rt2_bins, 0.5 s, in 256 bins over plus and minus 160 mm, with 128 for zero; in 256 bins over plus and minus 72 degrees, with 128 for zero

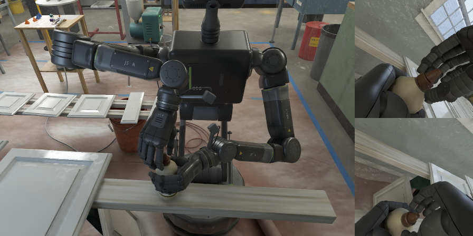R 472 -120 974, 0 0 -100, 93 -38 0, 40, tips 15 19 124, 21 74 126, 4 74 125, -12 75 122, -28 77 109. L 474 -154 921, 0 -100 -5, -100 0 0, 19, tips 16 -24 123, 21 -62 124, 4 -55 123, -12 -58 120, -27 -74 109. Camera 910 -33 1461, -78 -9 -62, -9 100 -3

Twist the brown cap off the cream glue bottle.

0 129 128 128 128 128 128 217 128 139 128 128 119 128 128 117 128 128 120 128 129 117 128 128 128 128 128 128 128 243 128 128 128 128 128 128 128 128 128 128 128 128 128 128 128
